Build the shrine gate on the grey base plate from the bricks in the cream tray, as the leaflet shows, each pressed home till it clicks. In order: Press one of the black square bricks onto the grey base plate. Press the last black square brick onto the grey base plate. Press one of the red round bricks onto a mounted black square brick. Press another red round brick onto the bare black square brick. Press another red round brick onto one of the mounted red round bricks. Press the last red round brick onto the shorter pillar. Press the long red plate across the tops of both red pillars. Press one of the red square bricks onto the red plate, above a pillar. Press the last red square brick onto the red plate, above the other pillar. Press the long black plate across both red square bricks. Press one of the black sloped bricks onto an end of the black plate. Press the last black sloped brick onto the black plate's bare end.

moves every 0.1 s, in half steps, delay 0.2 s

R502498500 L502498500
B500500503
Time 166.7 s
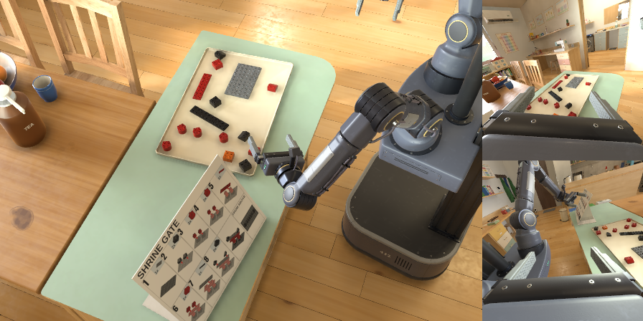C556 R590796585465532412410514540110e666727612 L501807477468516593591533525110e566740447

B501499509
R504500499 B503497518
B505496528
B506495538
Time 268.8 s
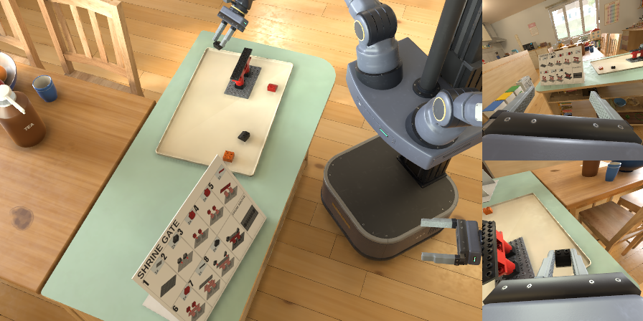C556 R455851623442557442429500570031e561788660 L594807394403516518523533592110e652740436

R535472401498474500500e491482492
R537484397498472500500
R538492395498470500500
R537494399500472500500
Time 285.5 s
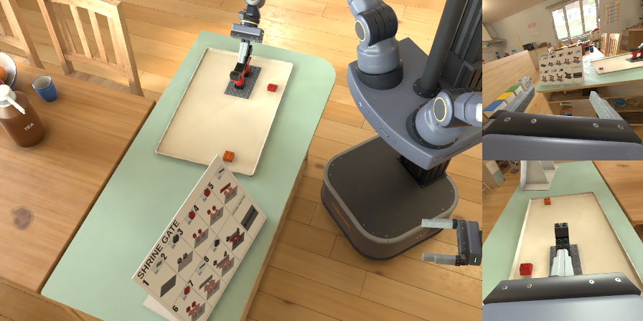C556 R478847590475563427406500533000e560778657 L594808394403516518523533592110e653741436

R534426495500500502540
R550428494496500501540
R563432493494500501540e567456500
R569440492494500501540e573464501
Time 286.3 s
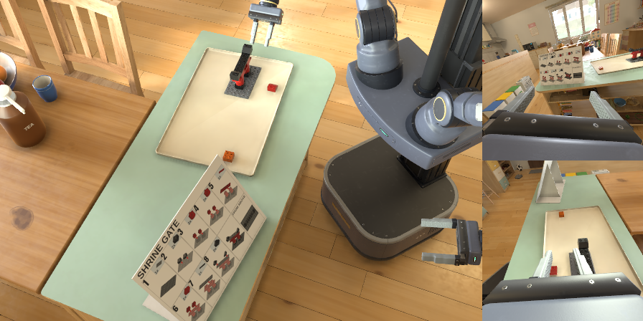C556 R496823588473561425406499533048e580760655 L594807394403516518523533592110e652740436

R519488498
R506496499
hold
hold
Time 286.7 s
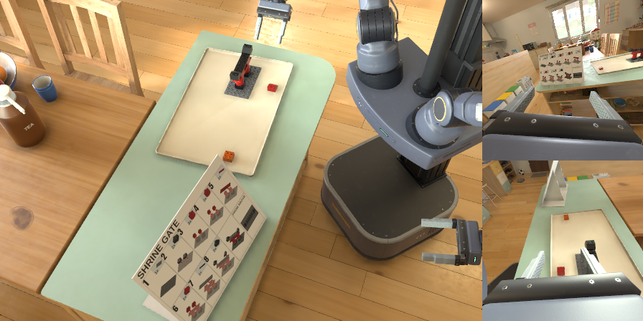C556 R502819587473559424406500533070e588757654 L594808394403516518523533592110e653740436

hold
hold
hold
R502500502
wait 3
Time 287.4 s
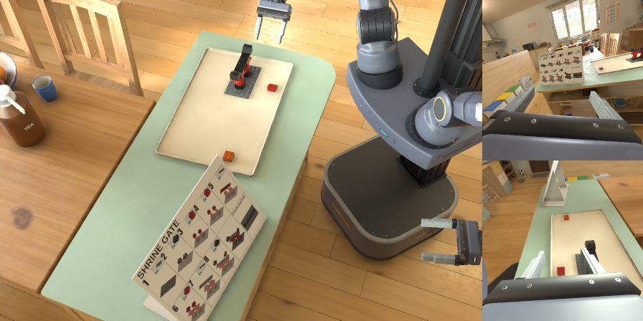C556 R502819587473559424406500533070e588757654 L594808394403516518523533592110e653740436

hold
hold
hold
hold
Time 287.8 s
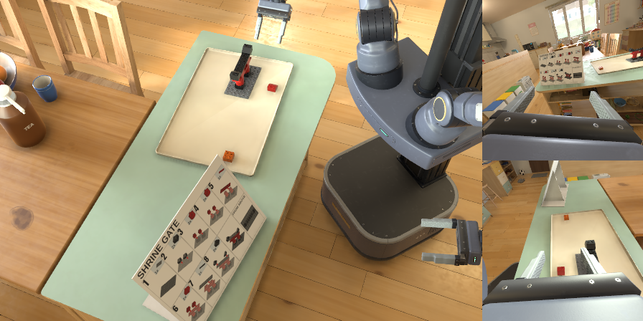C556 R502819587473559424406500533070e588757654 L594808394403516518523533592110e653740436

hold
hold
hold
hold
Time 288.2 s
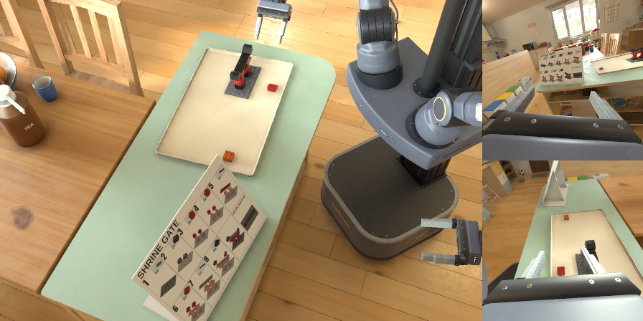C556 R502819587473559424406500533070e588757654 L594808394403516518523533592110e653740436

done
